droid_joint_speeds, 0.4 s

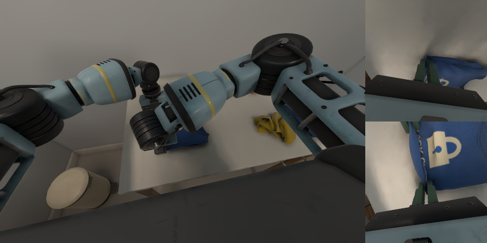R joints 123 6 -108 112 -106 81 108, 407 17 840, 26 -7 -96, -1 -100 7, 9. L joints 113 8 -97 65 103 -86 -124, 540 18 839, -24 -7 -97, 2 -100 7, 8. Torso joints 388. Base. Head -11 54. Camera 192 -14 1281, 57 -12 -81, -20 -98 0

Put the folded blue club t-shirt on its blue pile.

[0.13, 0.09, 0.15, 0.10, 0.19, 0.11, -0.06, 0.95, 0.12, -0.06, 0.08, -0.03, 0.05, -0.18, 0.04, 0.95, 0.001, 0.000, 0.000, 0.000, 0.00, 0.00]
